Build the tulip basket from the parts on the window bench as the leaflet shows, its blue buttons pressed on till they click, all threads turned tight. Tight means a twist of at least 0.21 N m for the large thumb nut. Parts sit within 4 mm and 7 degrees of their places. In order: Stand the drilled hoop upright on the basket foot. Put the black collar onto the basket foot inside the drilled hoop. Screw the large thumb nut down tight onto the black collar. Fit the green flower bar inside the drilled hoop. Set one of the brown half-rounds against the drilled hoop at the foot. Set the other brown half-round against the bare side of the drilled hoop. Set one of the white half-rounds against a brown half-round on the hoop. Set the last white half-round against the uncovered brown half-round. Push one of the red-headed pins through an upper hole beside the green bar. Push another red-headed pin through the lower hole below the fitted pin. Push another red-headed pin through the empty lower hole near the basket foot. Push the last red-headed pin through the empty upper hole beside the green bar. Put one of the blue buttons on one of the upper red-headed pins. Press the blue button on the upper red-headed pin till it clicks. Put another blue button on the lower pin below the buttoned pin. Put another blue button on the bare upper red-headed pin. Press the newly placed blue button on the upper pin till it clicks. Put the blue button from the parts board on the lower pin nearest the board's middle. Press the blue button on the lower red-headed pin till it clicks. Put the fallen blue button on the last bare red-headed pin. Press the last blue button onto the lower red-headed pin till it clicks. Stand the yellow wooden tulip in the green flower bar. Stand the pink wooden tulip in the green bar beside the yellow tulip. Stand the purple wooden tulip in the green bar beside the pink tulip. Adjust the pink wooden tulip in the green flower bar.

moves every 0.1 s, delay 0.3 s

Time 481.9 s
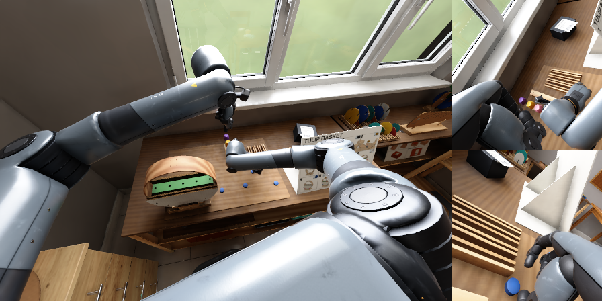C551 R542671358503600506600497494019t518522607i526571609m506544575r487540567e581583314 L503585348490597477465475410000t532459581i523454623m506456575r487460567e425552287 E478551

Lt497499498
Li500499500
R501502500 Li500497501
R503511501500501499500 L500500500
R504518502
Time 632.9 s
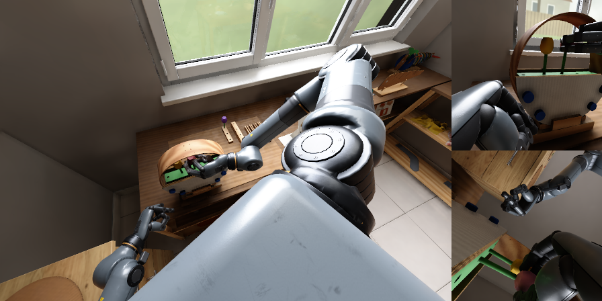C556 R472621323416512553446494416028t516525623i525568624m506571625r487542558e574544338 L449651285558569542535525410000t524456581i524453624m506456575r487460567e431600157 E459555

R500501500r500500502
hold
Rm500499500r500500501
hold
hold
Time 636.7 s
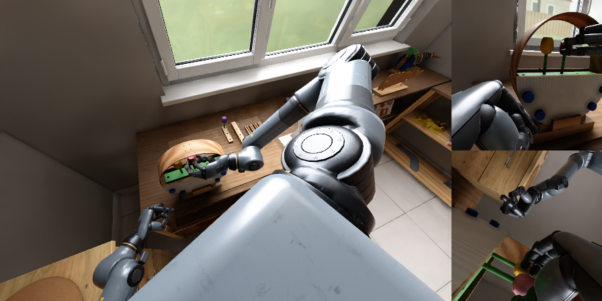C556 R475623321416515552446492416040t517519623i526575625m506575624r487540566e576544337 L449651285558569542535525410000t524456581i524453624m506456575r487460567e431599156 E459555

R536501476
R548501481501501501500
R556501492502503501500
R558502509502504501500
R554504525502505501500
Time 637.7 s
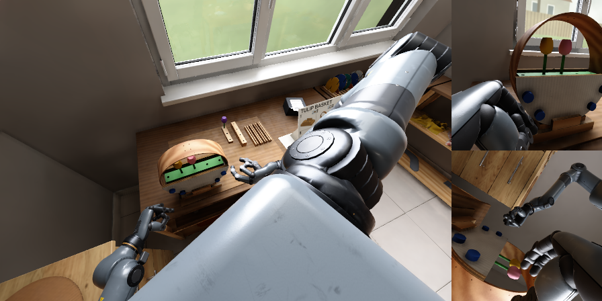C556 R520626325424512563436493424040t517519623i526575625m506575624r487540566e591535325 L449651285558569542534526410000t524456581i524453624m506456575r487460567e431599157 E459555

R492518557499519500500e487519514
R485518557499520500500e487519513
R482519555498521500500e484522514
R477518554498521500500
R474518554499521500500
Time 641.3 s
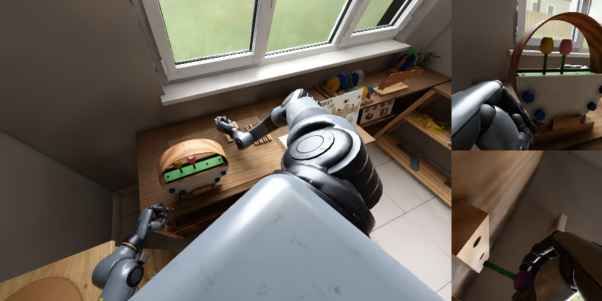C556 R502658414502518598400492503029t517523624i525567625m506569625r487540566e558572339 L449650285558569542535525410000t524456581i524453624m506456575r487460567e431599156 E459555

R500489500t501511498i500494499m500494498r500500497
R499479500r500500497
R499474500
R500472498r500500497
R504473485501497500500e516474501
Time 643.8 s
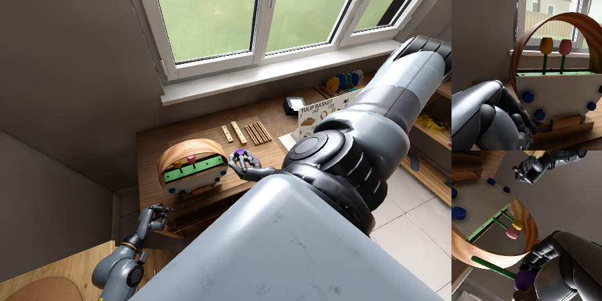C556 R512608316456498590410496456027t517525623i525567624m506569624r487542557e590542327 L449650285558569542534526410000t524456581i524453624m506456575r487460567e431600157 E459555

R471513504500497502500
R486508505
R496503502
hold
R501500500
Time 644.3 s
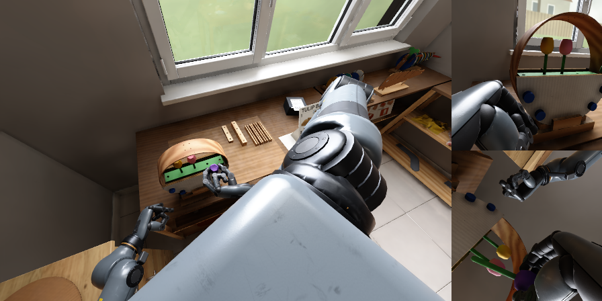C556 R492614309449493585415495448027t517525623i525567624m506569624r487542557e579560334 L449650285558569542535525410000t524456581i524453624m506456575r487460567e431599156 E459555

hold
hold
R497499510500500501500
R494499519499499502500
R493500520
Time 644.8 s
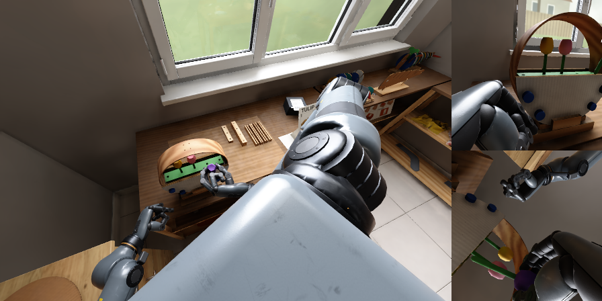C556 R492614310448493585415495448027t517525623i525567624m506569624r487542557e579560334 L449650285558569542535525410000t524456581i524453624m506456575r487460567e431599156 E459555

R493501518499500501500
R494502516
R495503514499500500500
R495503512
R496502511499500500500
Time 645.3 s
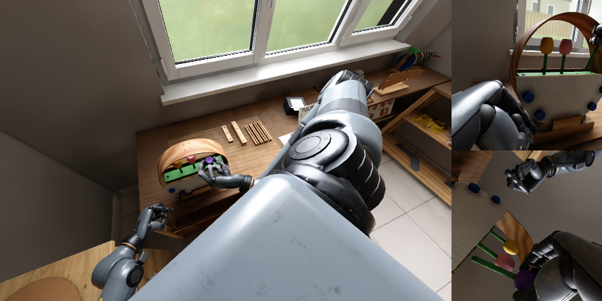C556 R489614318448493585415492447027t517525623i525567624m506569624r487542557e579556335 L449650285558569542535525410000t524456581i524453624m506456575r487460567e431599156 E459555

R497502507
hold
hold
hold
hold
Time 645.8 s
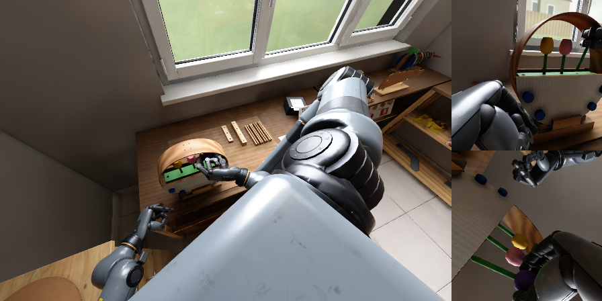C556 R486616324448494585415491447027t517525623i525567624m506569624r487542557e578555335 L449650285558569542535525410000t524456581i524453624m506456575r487460567e431599156 E459555

hold
R499499500498501496500
R498499501496501493500
hold
hold
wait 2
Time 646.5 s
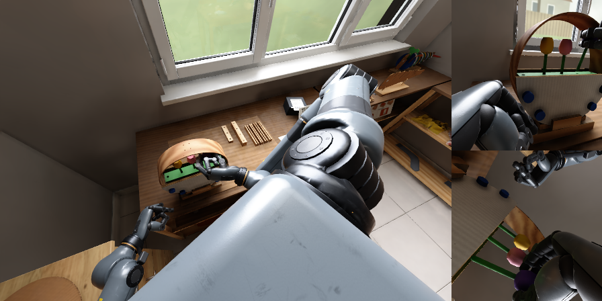C556 R486616324448500586414495448027t517525623i525567624m506569624r487542557e579552335 L449650285558569542535525410000t524456581i524453624m506456575r487460567e431599156 E459555

hold
hold
R500501501498500499500
R499503502497500498500
R499503503496500499500
R499503502496500499500
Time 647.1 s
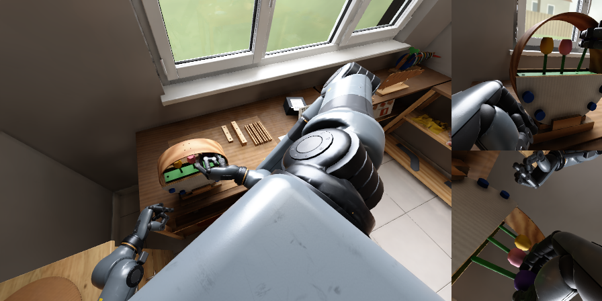C556 R486616324448502586414495449027t517525623i525567624m506569624r487542557e580552335 L449650285558569542535525410000t524456581i524453624m506456575r487460567e431599156 E459555

Re496498502
hold
hold
hold
hold
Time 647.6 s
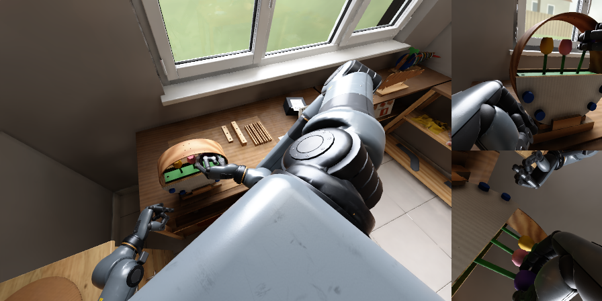C556 R485618325448507585414494449027t517525623i525567624m506569624r487542557e579551335 L449650285558569542535525410000t524456581i524453624m506456575r487460567e431599156 E459555

R500501503497500499500t500509498i500496499m500495499r500501499
R499502505495500498500t500507498i500497499m500496499
R498502505494500498500t500506499i500498500m500497500
R498502504494500498500t500505499r500500501
R499502505494500498500t500504499m500498500r500499502
R499503505494500498500t500503499
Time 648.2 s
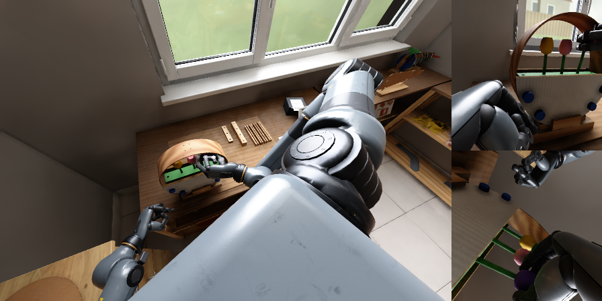C556 R485619326449512585414493449027t517525623i525568624m506569624r486543556e580549335 L449650285558569542535525410000t524456581i524453624m506456575r487460567e431599156 E459555

R499503503r500499502
R499503502498500499500i500498500r500499502
Rt500503500r500499502
R500501500
Rr500500502
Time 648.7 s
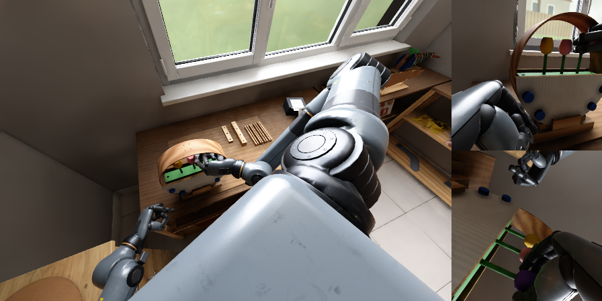C556 R485621328449521584414491450028t517524623i525568625m506570625r487542559e580547335 L449650285558569542535525410000t524456581i524453624m506456575r487460567e431599156 E459555

Ri500499499
hold
hold
hold
R499500500501500499500
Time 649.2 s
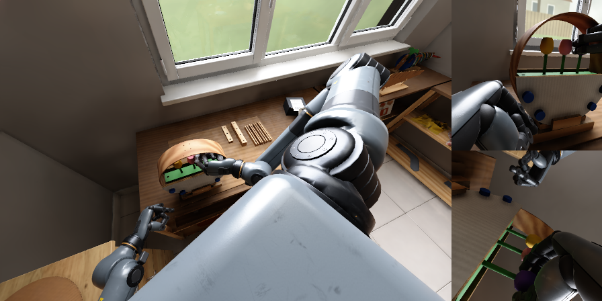C556 R485621329449522583414491450028t517524624i525568625m506569625r487541561e580547335 L449650285558569542535525410000t524456581i524453624m506456575r487460567e431599156 E459555

R499500499
R499500499501500499500
hold
hold
Rt500502499i500499500
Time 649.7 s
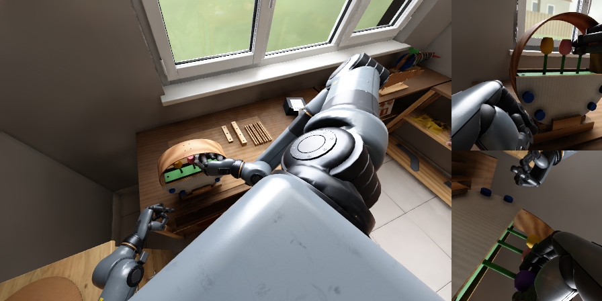C556 R484621328450522584414492450028t517524624i525568624m506569625r487541562e580547335 L449650285558569542535525410000t524456581i524453624m506456575r487460567e431599156 E459555

Rt500501500m500499500
Rt500499500i500501500m500501500
Rt500499500
Rt500498500i500502500m500502500
Ri500502500m500502500
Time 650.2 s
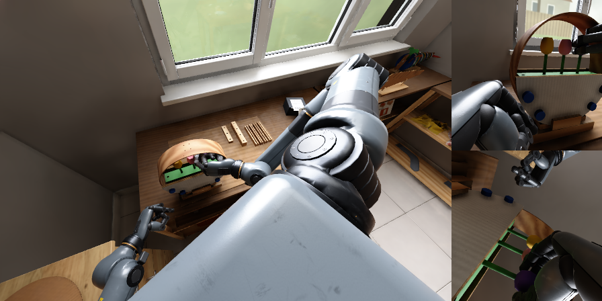C556 R484621328450522584414493450029t517523624i525568625m506570625r487541562e580547335 L449650285558569542535525410000t524456581i524453624m506456575r487460567e431599156 E459555

hold
Ri500502500r500499502
Rr500499504
hold
Rr500500503
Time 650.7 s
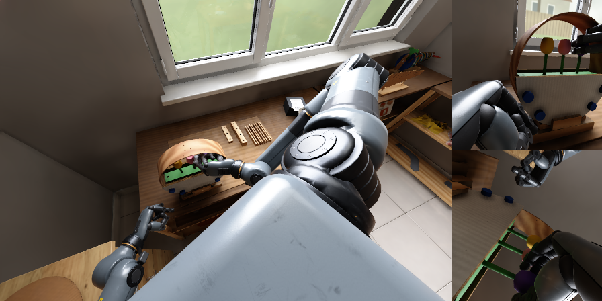C556 R484621328450522584414493450034t517521623i526571625m506572625r487541562e580547335 L449650285558569542535525410000t524456581i524453624m506456575r487460567e431599156 E459555

hold
hold
R501500497t500499500i500502500m500501499
R503500495t500498500i500503500m500502499
R503500494m500502500
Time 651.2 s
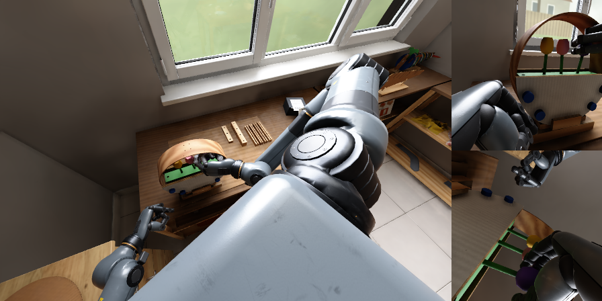C556 R484621328450522584414493450034t517521623i526572625m506572625r487540566e580547335 L449650285558569542535525410000t524456581i524453624m506456575r487460567e431599156 E459555

R503500494i500501500
Rt500499500
hold
hold
Rt500505500i500495500m500495500
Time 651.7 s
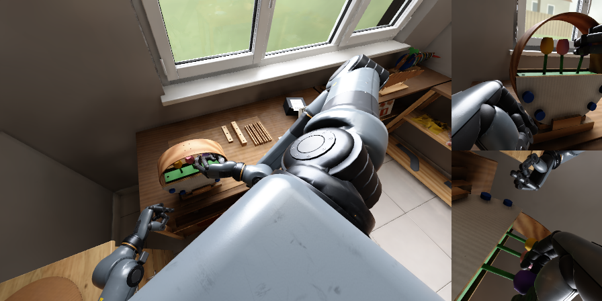C556 R485621326450522584414493450038t517520623i526575625m506574625r487540566e580548334 L449650285558569542535525410000t524456581i524453624m506456575r487460567e431599156 E459555

hold
Rt500505500i500495500m500495500
Rt500501500i500499500m500499500
Rt500502500m500498499r500500499
Rr500500498
Rt500504499i500498499m500497499r500500497
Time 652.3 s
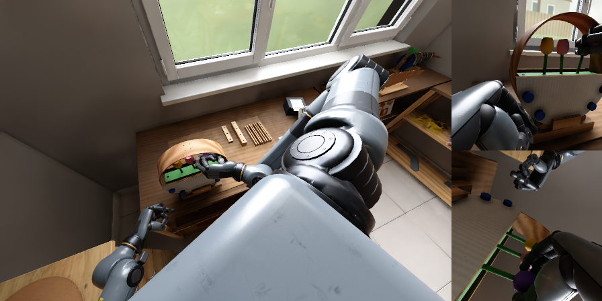C556 R485621326450522584414493450030t517523624i526569625m506570625r487540566e580548334 L449650285558569542535525410000t524456581i524453624m506456575r487460567e431599156 E459555

Ri500498500r500500497
hold
hold
R500499501498500499500
R499498502495500498500
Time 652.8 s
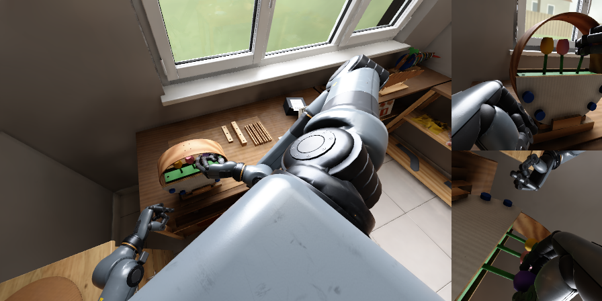C556 R485621326450522584414493450029t517524623i526569625m506570624r487541563e580548334 L449650285558569542535525410000t524456581i524453624m506456575r487460567e431599156 E459555

R498498503495500497500
R498498503495500497500
R499499503496500498500
R499500503496500498500
hold
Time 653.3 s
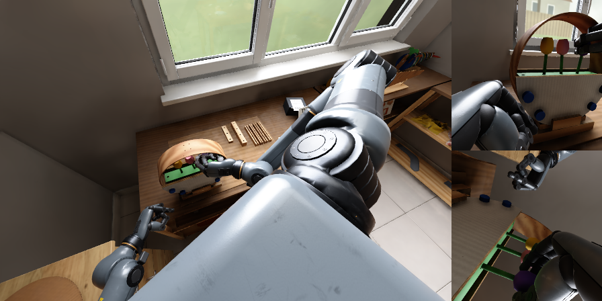C556 R485621327451529582413493451029t517524623i525569625m506570624r487540563e582544333 L449650285558569542535525410000t524456581i524453624m506456575r487460567e431599156 E459555

hold
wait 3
Rt500501500m500499500
Rt499500500i500499500m500499500
Rt500499500i500501500m500501500
Rt500499500i500502500m500502500
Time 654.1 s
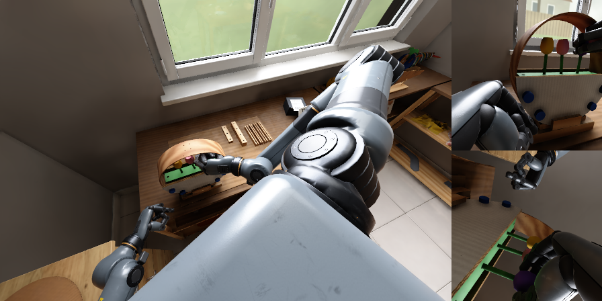C556 R485621328452533581413493451029t517524623i525569625m506570625r487540563e582543333 L449650285558569542535525410000t524456581i524453624m506456575r487460567e431599156 E459555

Rt500499500
hold
Ri500502500r500500501
Rr500500503
Ri500501500
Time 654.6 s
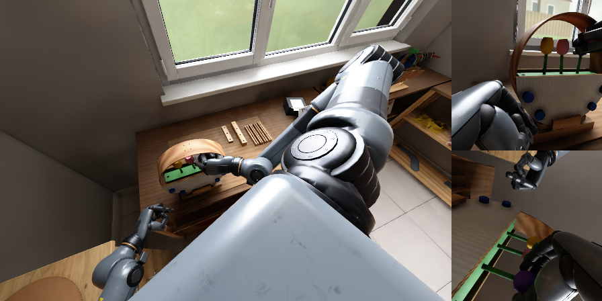C556 R485621328452533581413493451032t516522623i526570625m506572625r487540563e582543333 L449650285558569542535525410000t524456581i524453624m506456575r487460567e431599156 E459555

Rr500500503
hold
hold
hold
hold
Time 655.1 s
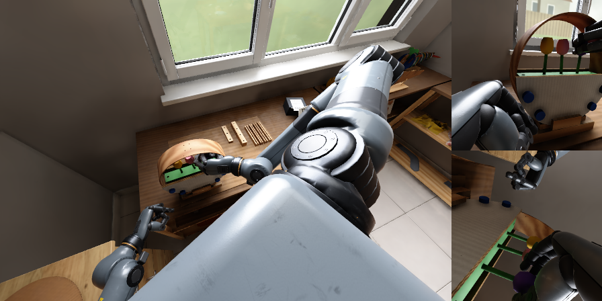C556 R485621328452533581413493451033t516522623i526572625m506572625r487540566e582543333 L449650285558569542535525410000t524456581i524453624m506456575r487460567e431599156 E459555

R503500493
R505500487
R507500483
R508501481
R509501478
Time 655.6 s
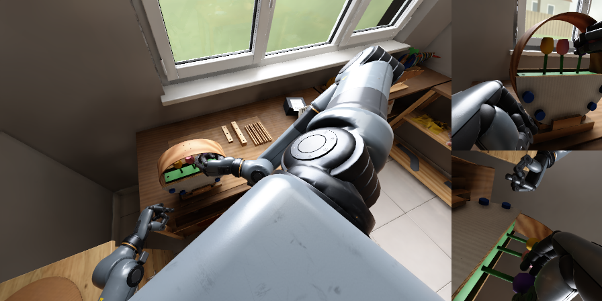C556 R486621325452533581413493451033t516522623i526572625m506572625r487540567e583543333 L449650285558569542535525410000t524456581i524453624m506456575r487460567e431599156 E459555

R510501476
R507500484
hold
hold
hold
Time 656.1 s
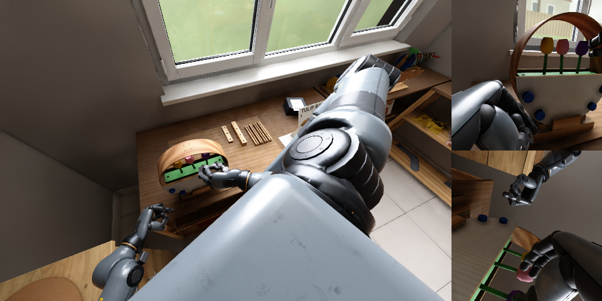C556 R490621314452533581413492451033t516522623i526572625m506572625r487540567e584547332 L449650285558569542535525410000t524456581i524453624m506456575r487460567e431599156 E459555

hold
hold
Rt500498500i500502500m500499499
Rt500491502i501511502m500489493
Rt500478501i502523501m500479478
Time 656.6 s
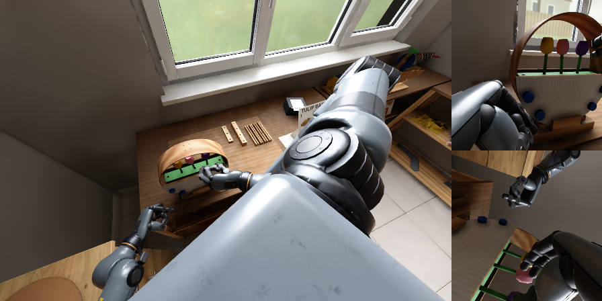C556 R490621314452533581413492451033t516522623i526572625m506572625r487540567e584547332 L449650285558569542535525410000t524456581i524453624m506456575r487460567e431599156 E459555

Rt501471499i503527499m500475461
Rt501475497i502521497m500485462
Rm500495476
Rm500499490
Rm500500496
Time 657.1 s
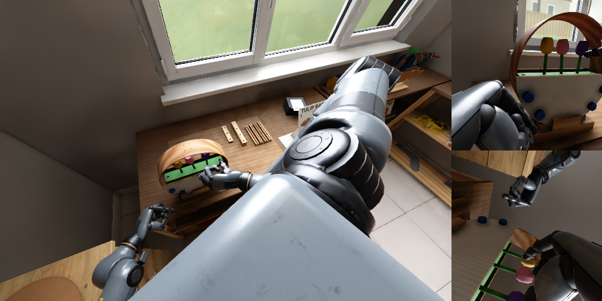C556 R490621314452533581413492451063t517493624i529601625m506544586r487540567e584547332 L449650285558569542535525410000t524456581i524453624m506456575r487460567e431599156 E459555

Rm500500498
hold
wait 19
R498502500500500501500t500511501i499491501
R496503500501500502500t500517502i499485501
R495504500501500503500t500516501i499486501
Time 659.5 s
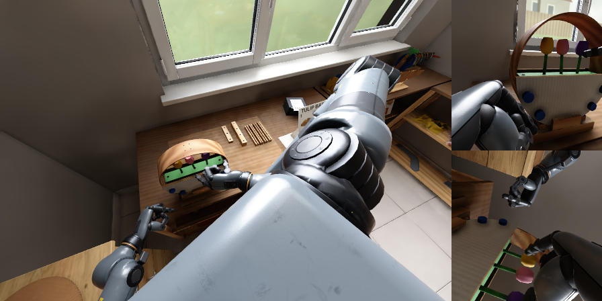C556 R490621314452533581413492451071t517487622i529605624m506544575r487540567e584547332 L449650285558569542535525410000t524456581i524453624m506456575r487460567e431599156 E459555

R494504500501500503500t500513500i499488500e491510506
R494504499501500503500t500511500i499488500
R494505500501500504500t500512500i499489500
R493506499501499505500t500511500i499489500
R492506499502499505500t500508500i499488500
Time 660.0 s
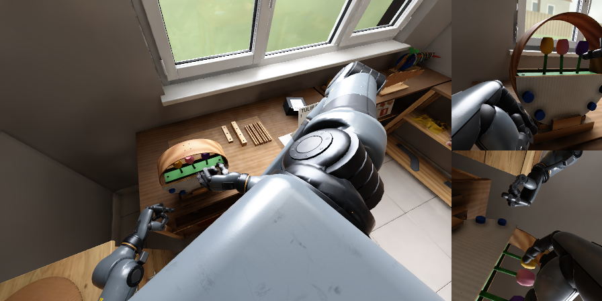C556 R487623314450529581414489451038t517509624i527584625m506544575r487540567e580552334 L449650285558569542535525410000t524456581i524453624m506456575r487460567e431599156 E459555

R491507500502500505500t500507500i500494500
R490507499501500505500t500499500
R490506498501499505500t500501499i500495499m500500498r500500499
R491506498501499504500t500501500i500498500m500499500r500499500
R493505499501500504500t500501500i500498500r500499500
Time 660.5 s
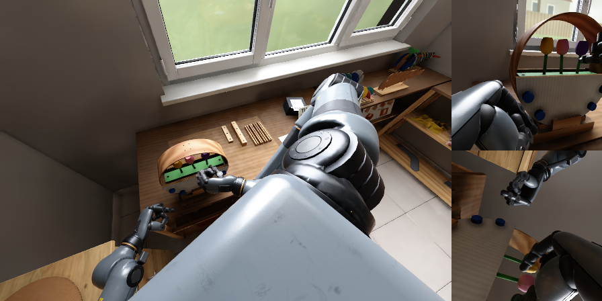C556 R483627314447522582415482450020t517521624i526571625m506544575r487540567e575561336 L449650285558569542535525410000t524456581i524453624m506456575r487460567e431599156 E459555

R494505499501500504500t500503500i500498500m500500499r500500499
R494505499501500503500t499503500i500500499m500501500r500501500
R495504500501500503500i500497499m500500499r500501499
R495503501501500503500i500502500m500500501r500500501
R496502501501500502500t500501500
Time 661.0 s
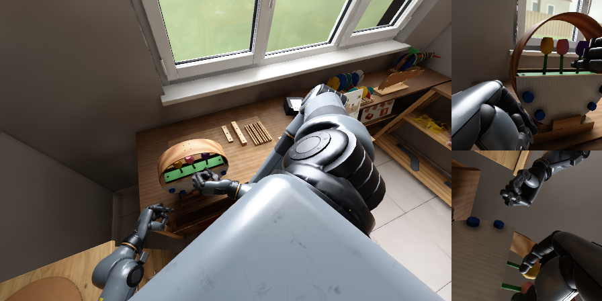C556 R479629313445516582417477449016t517523623i525567625m506544574r487540566e570568336 L449650285558569542535525410000t524456581i524453624m506456575r487460567e431599156 E459555

R497501501i500502501
hold
hold
hold
hold
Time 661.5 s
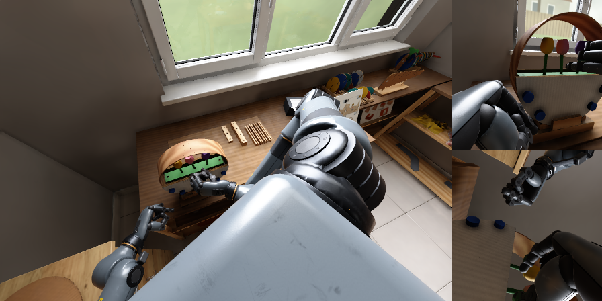C556 R477630314444514582418475448015t517525623i525568625m506544575r487540567e569570336 L449650285558569542535525410000t524456581i524453624m506456575r487460567e431599156 E459555

R495500510
R489500518
R488500518e493494505
R491499514
R493499510
R495500508
R497500505
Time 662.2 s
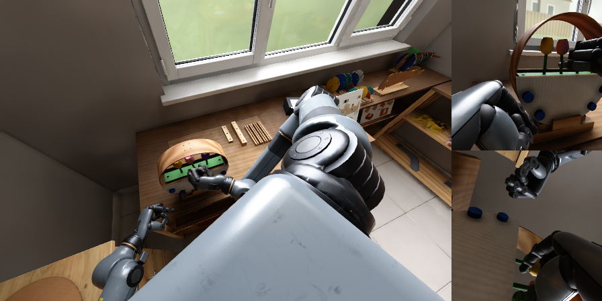C556 R473631320444514582418475448015t517525623i525568625m506544575r487540567e567568338 L449650285558569542535525410000t524456581i524453624m506456575r487460567e431599156 E459555

hold
hold
hold
Rt500505500i499494500
hold
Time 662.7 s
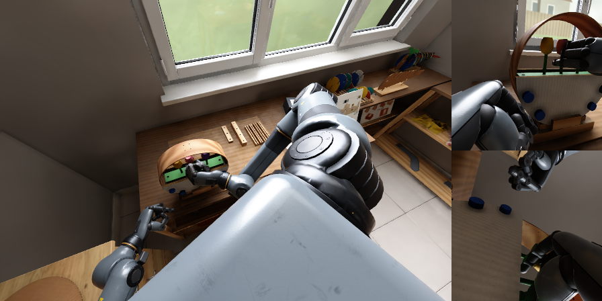C556 R471630323444514582418475448015t517525623i525568625m506544575r487540567e566567338 L449650285558569542535525410000t524456581i524453624m506456575r487460567e431599156 E459555

Rt500505500i499494500
Rt500504500i499494500
Rt500504500i499494500
Rt500504500
Rt500504500i500497499
Rt500504500
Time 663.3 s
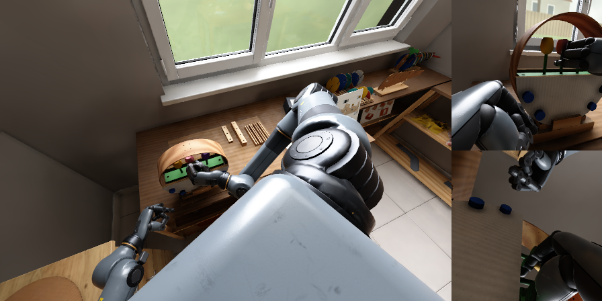C556 R471630323444514582418475448004t517531623i525560625m506544575r487540567e566567338 L449650285558569542535525410000t524456581i524453624m506456575r487460567e431599156 E459555

Rt500502499i499496498m500500499r500500499
Ri499495499m500500497r500500497
hold
Rt501502500i500497500m500500497r500500497
Rr500501498
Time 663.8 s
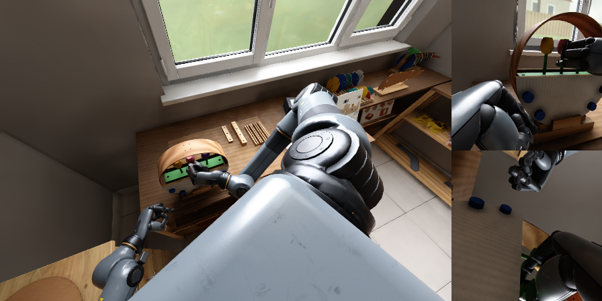C556 R471630323444514582418475448000t517535623i524555624m506544574r487540566e566567338 L449650285558569542535525410000t524456581i524453624m506456575r487460567e431599156 E459555

hold
Rt500504499i500497499m500500499
hold
R501500500t500502499
R502500500m500500501r500500501
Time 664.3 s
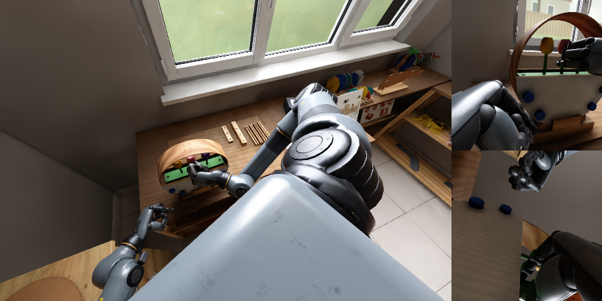C556 R471630323444514582418475448000t517534624i524554625m506544571r487541562e566567338 L449650285558569542535525410000t524456581i524453624m506456575r487460567e431599156 E459555

R503500500
Rt501503499
hold
Ri500496499m500500499r500500499
hold
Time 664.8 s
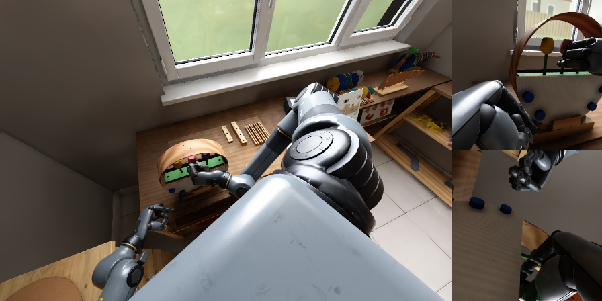C556 R472630323444514582418475448000t516535623i524554625m506544571r487541563e567567338 L449650285558569542535525410000t524456581i524453624m506456575r487460567e431599156 E459555

hold
hold
hold
R499500500
R498500500
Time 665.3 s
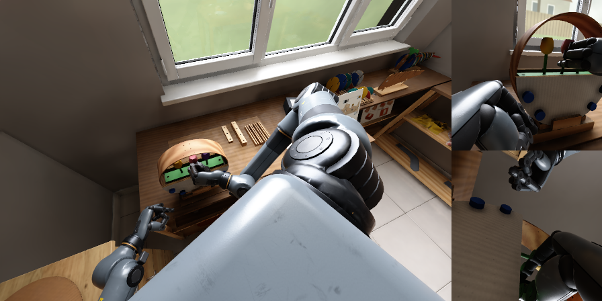C556 R472630323444514582418475448000t517535623i524553625m506544570r487541562e567567338 L449650285558569542535525410000t524456581i524453624m506456575r487460567e431599156 E459555

R498500500
hold
hold
R500500500
hold
